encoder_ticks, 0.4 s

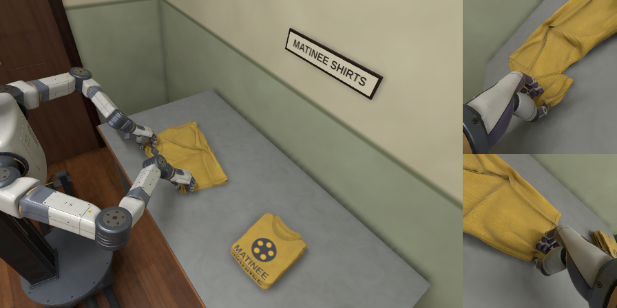R joints 78 43 -95 99 43 -63 73, 613 -178 15, 0 0 -100, 100 -5 0, 21, tips 16 32 122, 21 67 124, 4 70 124, -12 67 122, -28 69 110. L joints 73 42 -92 115 35 -75 83, 535 127 15, 0 0 -100, -100 -3 0, 26, tips 16 -31 122, 21 -70 125, 4 -73 124, -13 -71 122, -28 -73 109. Torso joints 635. Base. Camera 391 -936 1026, 36 60 -71, 89 -44 8
2930,2537,969,3179,2533,1328,2877,21,16,32,122,21,67,124,4,70,124,-12,67,122,-28,69,110,2875,2528,998,3351,2450,1190,2992,26,16,-31,122,21,-70,125,4,-73,124,-13,-71,122,-28,-73,109,635,0,0,2048

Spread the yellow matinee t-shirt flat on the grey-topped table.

2938,2532,960,3167,2541,1336,2875,10,16,39,122,21,62,124,4,66,124,-12,64,122,-27,65,110,2876,2524,999,3340,2456,1196,2984,20,16,-32,122,21,-66,125,4,-69,125,-13,-65,122,-28,-67,109,634,0,0,2048
